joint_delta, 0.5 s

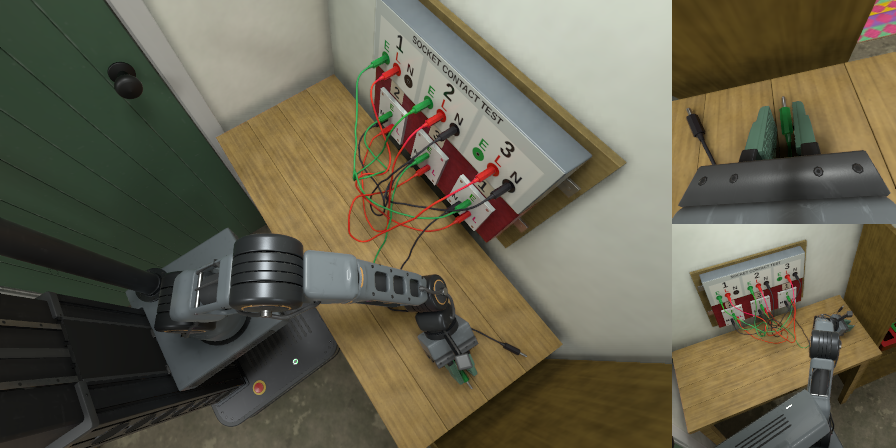R joints 33 38 100 -88 50 -50, 445 -417 782, -7 -86 -50, -100 9 0, 22. Torso joints 315. Base. Camera 294 -270 1541, 15 33 -93, 82 -56 -7

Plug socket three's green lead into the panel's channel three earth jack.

R501502501497496501478 B500500500
